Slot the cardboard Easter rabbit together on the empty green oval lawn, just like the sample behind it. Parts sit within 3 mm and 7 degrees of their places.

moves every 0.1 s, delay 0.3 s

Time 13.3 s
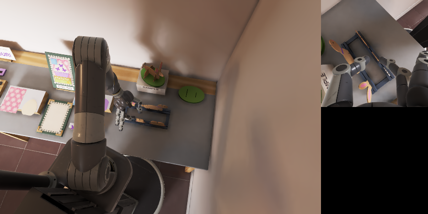C568 R465794355546582465427511432025t500475676i530621660m500523678r470621660e445644353

R499501498492484497500
R498501499492484497500
R498501500492483497500
R498501501493484497500
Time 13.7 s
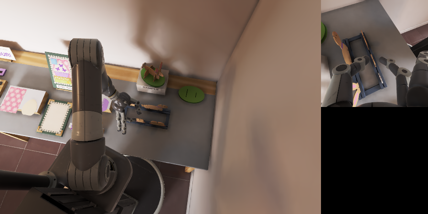C568 R465794354558574466447502415025t500475676i530621660m500523678r470621660e438648356

R498500501495487497500
R498500501497492498500
hold
hold
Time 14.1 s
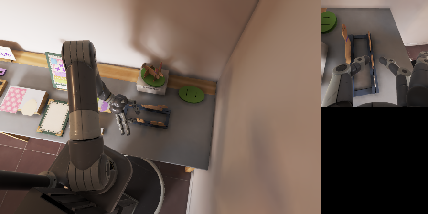C568 R464795354568568473469494405025t500475676i530621660m500523678r470621660e431652356

R502509499t500503500i500503497m500497500r500503497e505510504
R503519498t500504500m500495500e504519507
R504524498t500504500m500495500e499522507
R502525500t500504500m500495500
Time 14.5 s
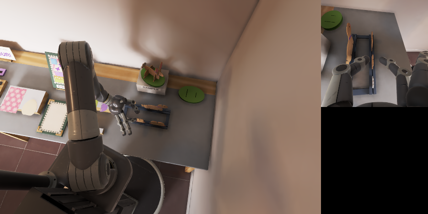C568 R464795355570567475473492404025t500475676i530621660m500523678r470621660e430652356

R501525499t500504500m500495500
R500524500t500504500m500495500
R500520500t500504500m500495500
R500516500t500504500m500495500
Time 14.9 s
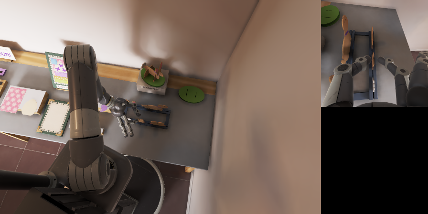C568 R465806354570566475473492404015t500479675i530620661m500517678r470620661e430664360

R500509500t500504500m500495500
Rt500504501m500495500
Rt500504501m500496500
Rt500500499m500498499
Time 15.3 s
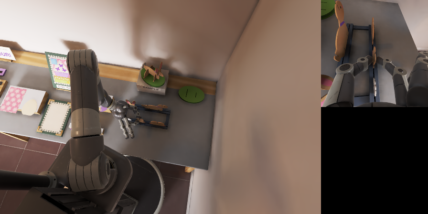C568 R465814354570566475473492404004t500484675i530620661m500511678r470620661e429671361

Rt500509495i500502498m500484492r500502498
Rt500519490i500499501m500470482r500499501
Rt500523488i500502498m500465478r500502498
Ri500494505r500494505
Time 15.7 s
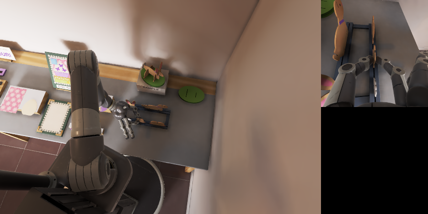C568 R465814354570567475473492404000t500486676i530620661m500509679r470620661e429670361

Ri500492506r500492506
Ri500490507r500490507
Ri500485510r500485510
Ri500484509r500484509
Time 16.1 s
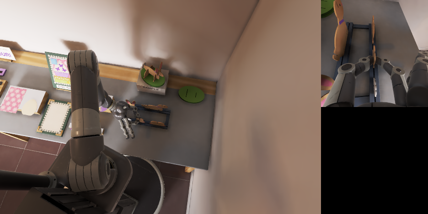C568 R465814354570567475473492404000t500488675i530615665m500507677r470615665e429670361

Rt500521489i500484508r500484508
Ri500483507r500483507
Ri500483507r500483507
Ri500483506r500483506
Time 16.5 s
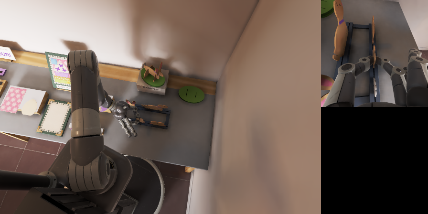C568 R465814354570567475473492404000t500488675i530596677m500507677r470596677e429670361

Ri500483505r500483505
hold
hold
R500486500
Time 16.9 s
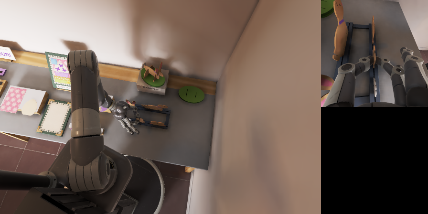C568 R465814354570567475473492404000t500488675i530579684m500507677r470579684e429670361

R502471500500499500500
R510463499499495500500
R519463498498490500500e509462490
R528470500497486501500e514469491
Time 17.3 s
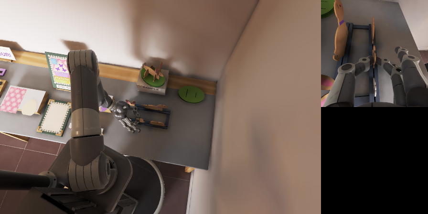C568 R465810354570567475473493404000t500488674i530567687m500507677r470567687e430664360

R534478501497483501500e513475492
R538484505497482500500e513482494
R541488509498482500500e517487495
R545493513498482500500e523491496
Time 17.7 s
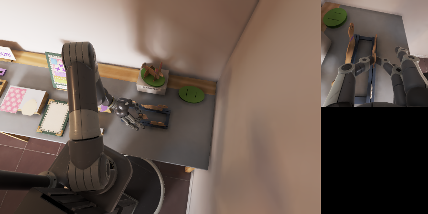C568 R473797354572567484487490401000t500488674i530567687m500507677r470567687e433652357

R548495516498482500500
R549496519498482501500
R549497520498482501500
R549497519498482501500
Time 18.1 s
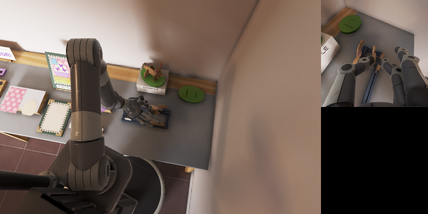C568 R494791359574567503517485403000t500488674i530567687m500507677r470567687e445646354

R549497519498481501500e545496489
R549499519498481501500e548497487
R546502519498482501500e545501487
R542506520498482501500
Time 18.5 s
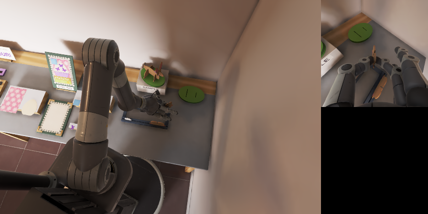C568 R512790367571568518540482410000t500488674i530567687m500507677r470567687e456644352

R539511521498481501500
R535516521498481501500
R533519521498481501500
R530521521498482502500
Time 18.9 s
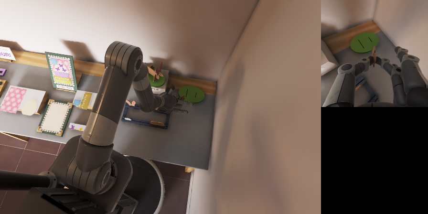C568 R534792377562570535566479428000t500488674i530567687m500507677r470567687e479646346

R529522521498482502500
R528521520499482501500
R526519518499483501500
R520514514499487501500
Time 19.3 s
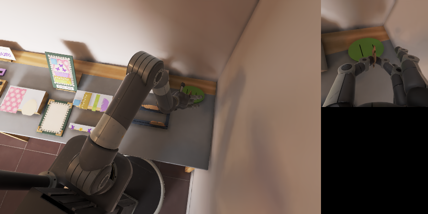C568 R548800387549573547583477449000t500488674i530567687m500507677r470567687e496655340

R514509509499492501500
R506505505
R502501502
hold
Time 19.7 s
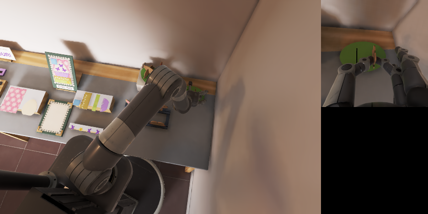C568 R557808393537575555592477469000t500488674i530567687m500507677r470567687e507663333

hold
R501502501
R501504502
R502504502
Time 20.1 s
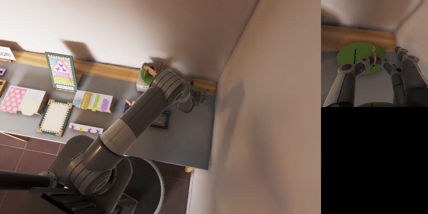C568 R558808394536575555593477470000t500488674i530567687m500507677r470567687e508664333

R502504502501501499500
R501504501
R500503501
R500502501
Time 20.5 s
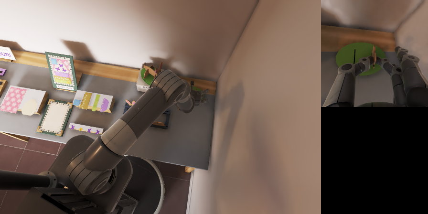C568 R559810395536575555593477470000t500488674i530567687m500507677r470567687e508666333

R499501501
R498501502
R498500503500500501500
R499500502500500502500
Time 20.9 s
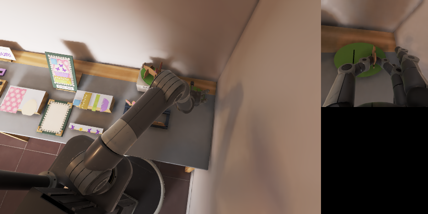C568 R559811395537574556592477469000t500488674i530567687m500507677r470567687e508667334

R501500502501500504500
R502500502501500506500
R503500501502501506500e513502486
R503500501503501506500
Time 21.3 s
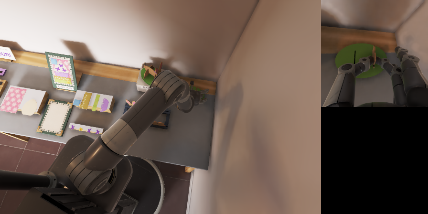C568 R559811396536575556593479469000t500488674i530567687m500507677r470567687e510667332

R503501500504500506500
R502502498506500503500
R501502497507499500500
R499503497509499498500
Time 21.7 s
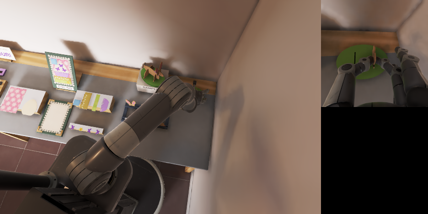C568 R560812397530576558594488467000t500488674i530567687m500507677r470567687e516669325

R499504496509500498500
R500505496506500499500
R499504498
R499504499
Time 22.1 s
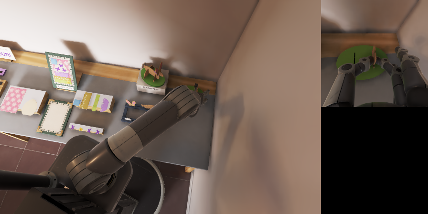C568 R560812396529570565594492467000t500488674i530567687m500507677r470567687e520672321

R500504500
hold
R500501499
hold
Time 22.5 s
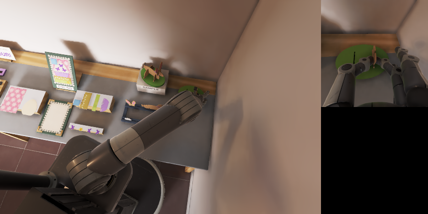C568 R560814395530566569594492467000t500488674i530567687m500507677r470567687e522676318

hold
Rt500500498i500507497m500491495r500507497
Rt500488499m500507499
Rt500490497
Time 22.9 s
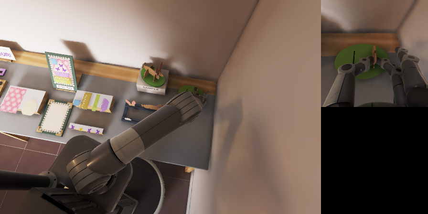C568 R560815395529566569594493467000t500488674i530567687m500507677r470567687e522676318

Rt500490497i500501499m500507499r500507497
Rt500492501i500499499m500511502r500506497
Rt500497503i500498500m500512502r500506497
Ri500496500r500506496
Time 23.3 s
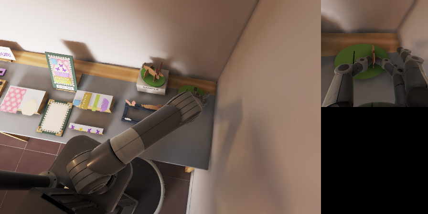C568 R560815395529566569594493467010t500479673i530573685m500512676r470573685e522676318

Rt500501502i500495500m500505501
Rr500501498
Ri500496500r500497500
Ri500495500r500495500
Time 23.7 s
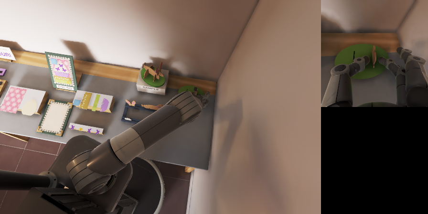C568 R560815395529566569594492467026t500475675i530570684m500524678r470580681e522676318

Rr500495500
R499498499i500495499r500495500
R498491493i500496499r500495500
R496482486500501500500i500496499r500495500e499480497
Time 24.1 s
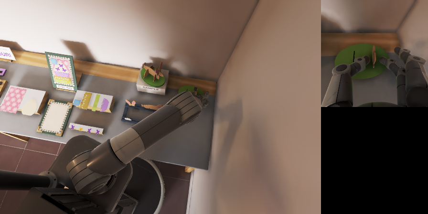C568 R560815395529566569594492467026t500475675i530563684m500525678r470577680e522676318

R493477482500505500500i500495499r500495500
R488478481500509500500i500494499r500495499
R486483485500513500500i500494499r500495499
R485487488500516500500i500495499r500495499
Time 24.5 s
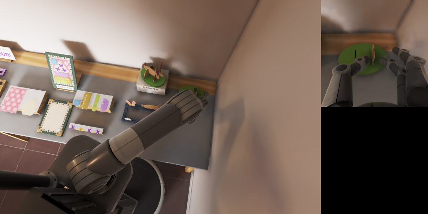C568 R559809391531566568593493465026t500475675i530558683m500525678r470571680e522671317

R484489489500518500500i500495499r500494499
R484490488499519500500i500495498
R484490488499519500500i500495498
R482491488500519500500i500495498
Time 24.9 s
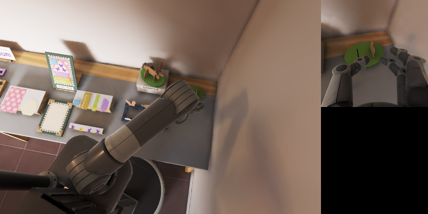C568 R552802383546566559582493444026t500475675i530550682m500525678r470563678e516659322

R480491488500518500500i500495498
R477492487499518500500i500496498
R474493486499519499500i500497499
R470494485499519499500
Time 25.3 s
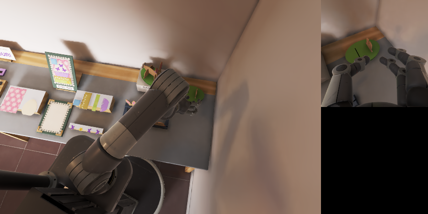C568 R545797378560567544564493424026t500475675i530543679m500525678r470561678e507654329

R466495484499519500500
R463496483500519500500
R461497482500519500500
R460498482499519500500
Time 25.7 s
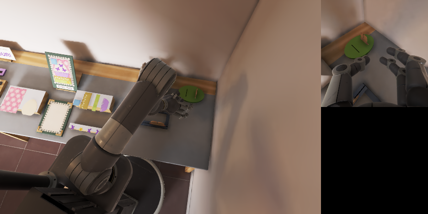C568 R532794370569567526541493409026t500475675i530541678m500525678r470561678e497651337

R461499483499519500500
R461500483499519500500
R460504483499519500500
R460508483499519500500e476513516
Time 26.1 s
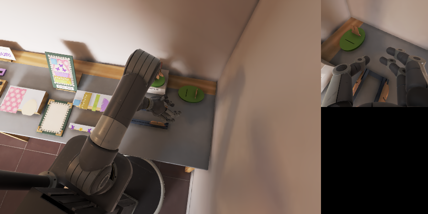C568 R515793362573568506515493401026t500475675i530541678m500525678r470561678e484650345

R462512484499518500500e479516515
R464514485499517500500e483516513
R471511489499513500500
R480508492500510500500
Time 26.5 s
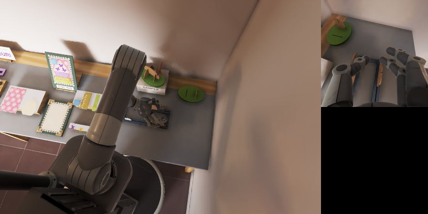C568 R499795354572568486488492401026t500475675i530541678m500525678r470561678e474654352

R489505496
hold
hold
hold
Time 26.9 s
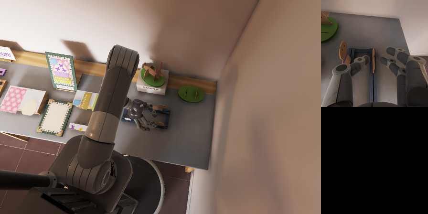C568 R489799350570567476474493404026t500475675i530541678m500525678r470561678e469658355

R500510499t500503501i500534502m500496500r500529498
R500519499500501501500t500504501i500584479m500495500r500564479
R501524499t500504500m500495500e503523505
R501524500500500500500t500505500m500495500e502524505
R500521500t500506500m500495500e501520504
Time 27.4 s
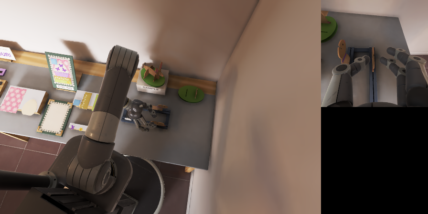C568 R489802349569568475473492404023t500476676i530560682m500523678r470578678e469662356

R499516500m500495500
R500509500t500505500m500495500
Rt500505500i500501499m500495500
Rt500505500m500495500
